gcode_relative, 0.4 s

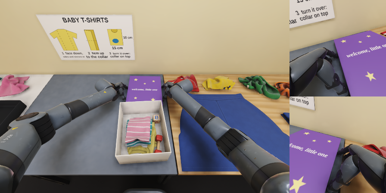R 724 -132 18, 4 41 -91, 99 -13 -1, 70, tips 16 -13 121, 29 104 124, 6 44 75, -13 41 67. L 719 137 12, 0 -42 -91, -100 -8 4, 70, tips 16 13 122, 29 -105 124, 6 -43 75, -13 -40 67. Base. Head 0 49. Camera 128 0 659, 66 0 -75, 0 -100 0

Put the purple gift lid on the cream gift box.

T1 G91 G1 X0.1 Y3.2 Z-0.1 A0.0 B0.0 C0.0 S69.1
T1 M100 (thumb) 0.8 0.4 -0.9
T1 M100 (index) 0.1 0.3 -0.9
T2 G91 G1 X0.1 Y-3.4 Z0.0 A0.0 B0.0 C0.0 S71.3
T2 M100 (thumb) 0.6 1.0 -0.1
